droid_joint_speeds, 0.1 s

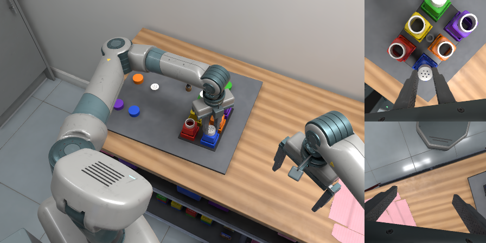R joints 112 32 -90 112 -68 94 -99, 509 -115 1098, 0 0 -100, 0 100 0, 128. L joints 78 49 -76 118 85 -98 -35, 530 248 904, 0 0 -100, 98 -21 0, 32. Torso joints 663. Base. Camera 68 -253 1958, 31 46 -83, 81 -59 -2

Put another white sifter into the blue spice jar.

[0.00, 0.00, 0.00, 0.00, 0.00, 0.00, 0.00, 0.00, 0.00, 0.01, 0.00, 0.00, 0.00, 0.00, -0.01, 0.64, 0.000, 0.000, 0.000, 0.00]
